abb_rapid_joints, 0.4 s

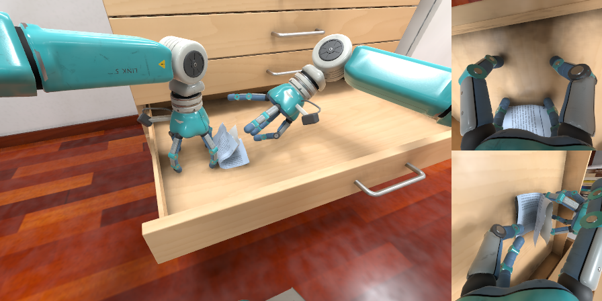R joints 34 43 -11 99 80 -73 -18, 505 -226 342, 10 69 -71, 77 41 50, 100, tips 0 -15 123, 98 0 107, 0 98 106, -15 0 123. L joints 90 0 -67 47 -122 79 101, 526 -82 296, -1 0 -100, 80 59 -1, 92, tips 0 53 123, 53 0 123, 0 -53 123, -53 0 123. Torso joints 17. Camera 164 -29 607, 72 -27 -64, -34 -94 0
T_ROB_R: MoveAbsJ [34.3,42.9,-10.8,98.7,80.4,-72.7,-18.2], vmax, fine, tool0;
T_ROB_R: g_MoveTo 99.7;
T_ROB_R: Set_thumb [0.0,-14.7,123.2];
T_ROB_R: Set_index [97.7,0.0,106.6];
T_ROB_R: Set_middle [0.0,98.5,106.2];
T_ROB_R: Set_ring [-14.7,0.0,123.0];
T_ROB_L: MoveAbsJ [89.7,-0.1,-67.1,46.7,-122.2,79.4,101.3], vmax, fine, tool0;
T_ROB_L: g_MoveTo 92.3;
T_ROB_L: Set_thumb [0.0,52.8,123.1];
T_ROB_L: Set_index [52.6,0.0,123.0];
T_ROB_L: Set_middle [0.0,-52.9,123.4];
T_ROB_L: Set_ring [-52.6,0.0,123.2];
Set_torso [17.1];

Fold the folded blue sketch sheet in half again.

T_ROB_R: MoveAbsJ [36.9,38.2,-15.3,96.1,75.1,-69.6,-16.1], vmax, fine, tool0;
T_ROB_R: g_MoveTo 99.8;
T_ROB_R: Set_thumb [0.0,-14.8,123.2];
T_ROB_R: Set_index [98.7,0.0,106.3];
T_ROB_R: Set_middle [0.0,98.4,106.3];
T_ROB_R: Set_ring [-15.3,0.0,123.1];
T_ROB_L: MoveAbsJ [89.8,-0.2,-67.1,46.6,-122.1,79.4,101.3], vmax, fine, tool0;
T_ROB_L: g_MoveTo 92.8;
T_ROB_L: Set_thumb [0.0,52.7,123.3];
T_ROB_L: Set_index [52.9,0.0,123.0];
T_ROB_L: Set_middle [0.0,-53.3,123.4];
T_ROB_L: Set_ring [-53.0,0.0,123.2];
